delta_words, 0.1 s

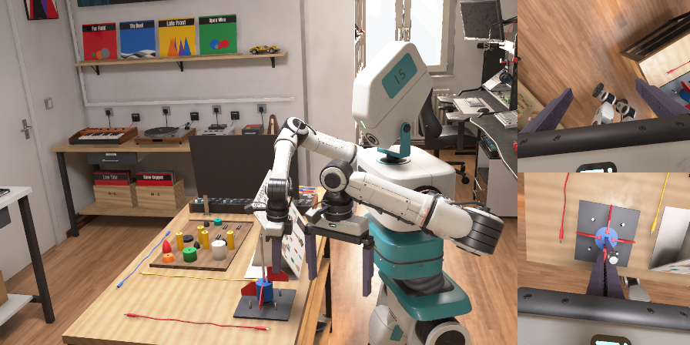R 4 757 1376, -7 100 1, 20 0 98, 3. L 144 607 1023, 0 100 1, -80 0 60, 128. Base. Camera 890, -2 31 95, 100 7 0

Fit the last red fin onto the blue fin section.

R down 9 close 3 L right 0 B500500500
